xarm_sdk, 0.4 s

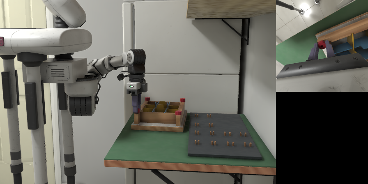R 452 98 971, 0 0 -100, 23 97 0, 24. Base. Camera 654 -1289 1303, -14 97 -18, 99 14 -1
arm.set_servo_cartesian([451.7, 97.6, 970.8, -179.9, 0.0, 167.0])
arm.set_gripper_position(185)
base.move(0.0, 0.0, 0.0)

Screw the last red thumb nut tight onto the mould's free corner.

arm.set_servo_cartesian([452.7, 97.6, 969.9, -179.9, -0.1, 149.9])
arm.set_gripper_position(301)
base.move(0.1, 0.0, 0.0)
